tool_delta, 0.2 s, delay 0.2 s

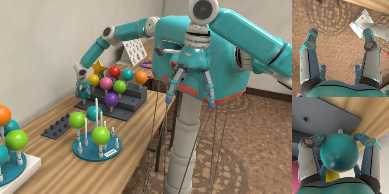R -360 770 1604, 0 93 37, -71 -25 65, 89, tips 0 -53 123, 49 0 123, 0 50 123, -49 0 123. L 134 279 624, 0 100 0, -63 0 78, 126, tips 0 73 123, 73 0 123, 0 -73 123, -73 0 123. Base. Camera 1602, 3 43 90, 100 -7 0

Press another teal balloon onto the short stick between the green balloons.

R499501496500500500479t500509499i487500499m500486499r513500499 L500500500 B500500500
